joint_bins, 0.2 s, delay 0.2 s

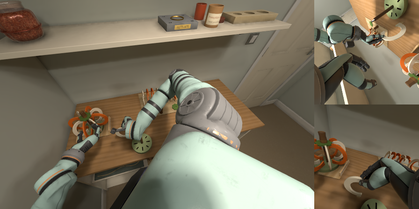R joints 42 61 -86 126 35 -105 -169, 378 -245 168, 42 26 -87, 56 -83 2, 3, tips 12 28 105, 19 41 105, 4 45 104. L joints 26 16 -51 111 30 -39 -60, 411 -109 305, 90 -36 -25, 38 92 2, 35, tips 12 -15 104, 18 -63 105, 3 -63 105. Torso joints 441. Base. Head -57 49. Camera 36 -67 750, 36 -55 -76, -84 -55 0

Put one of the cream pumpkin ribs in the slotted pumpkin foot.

161 128 78 137 94 155 129 0 128 128 128 128 128 128 128 128 128 128 128 128 128 128 129 128 113 128 128 128 128 128 128 128 128 128 129 128 128 128 128 128
